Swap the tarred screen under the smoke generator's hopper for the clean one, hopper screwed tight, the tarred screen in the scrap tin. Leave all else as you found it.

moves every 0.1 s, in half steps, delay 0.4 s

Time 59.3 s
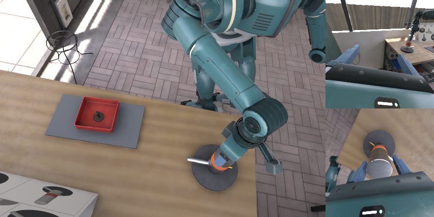C560 R554643297500600500433500426072e517586363 L682611365458507410412521543110e705678439

R500500500503386501500
R500500500500386500500
R500500500500400500500
R500500500500428500500e504490503
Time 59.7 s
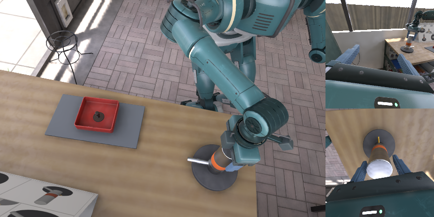C560 R554643297500600500510500400072e516587362 L682611365458507410412521543110e705678440

R500500500500460500460
R500498500500484500460
R500500500500496500460
R500502500500500500460
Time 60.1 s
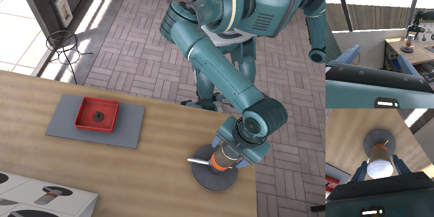C560 R554643297500600500576500435072e516588362 L681611365458507410412521543110e705678440

R498500501501500502460
R498500501500500500490
R498500501500526500490
R500500500500574500490
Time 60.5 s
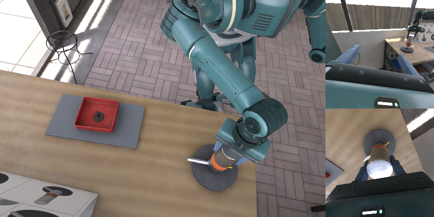C560 R554643297500600500583500444056e516587362 L682611365458507410412521543110e705678439

R500500500499606498500
R500500500499616498500e504492503
R500500500499618498500
R500500500497620499500
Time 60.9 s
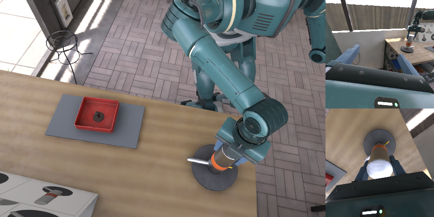C560 R554643297500600500575500434056e516587362 L682611365458507410412521543110e705678439

R502500499497618499500
R501500497496618497500e504488503
R501500497496618497500
R501500497496618500500
